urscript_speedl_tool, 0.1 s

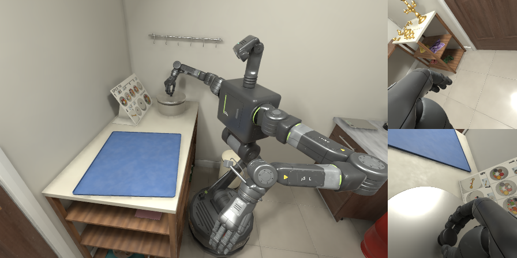R -163 589 1438, 0 100 0, -59 0 -81, 23, tips 14 28 124, 24 66 126, 6 66 125, -10 43 56, -22 42 51. L 127 579 310, 0 100 0, 72 0 70, 96, tips 15 12 123, 21 -106 124, 4 -106 125, -13 -107 122, -28 -104 102. Base. Camera 747, 3 55 84, 100 -5 0

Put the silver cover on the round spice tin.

speedl(in_tool([0.001, 0.004, -0.003, 0.00, 0.00, 0.00]), a=5) # right
rq_move(233) # right
set_thumb([0.000, 0.000, 0.000]) # right
set_index([0.000, 0.000, 0.000]) # right
set_middle([0.000, 0.000, 0.000]) # right
set_ring([0.000, 0.000, 0.000]) # right
set_little([0.000, 0.000, 0.000]) # right
speedl(in_tool([0.000, 0.000, 0.000, 0.00, 0.00, 0.00]), a=5) # left
rq_move(0) # left
set_thumb([0.000, 0.000, 0.000]) # left
set_index([0.000, 0.000, 0.000]) # left
set_middle([0.000, 0.000, 0.000]) # left
set_ring([0.000, 0.000, 0.000]) # left
set_little([0.000, 0.000, 0.000]) # left
set_base([0.000, 0.000, 0.00])
